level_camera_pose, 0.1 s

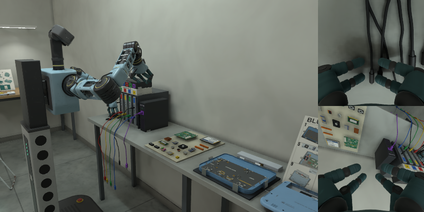R -78 202 1381, 28 85 45, -85 -1 53, 36, tips 19 -26 111, 19 26 111, -19 18 131, -19 -19 131. L -380 565 1952, 0 100 0, 50 0 -87, 23, tips 19 20 109, 19 -19 109, -19 -20 110, -19 16 105. Base. Camera 1324, 0 24 97, 100 1 0
R481550595528585545415499553036t500500500i500500500m500500500r500500500 L405641738500600500550500413023t500500500i500500500m500500500r500500500 B500500500

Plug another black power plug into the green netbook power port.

R481551595527585545415499553036 L405642737500600500549500413023r500506506
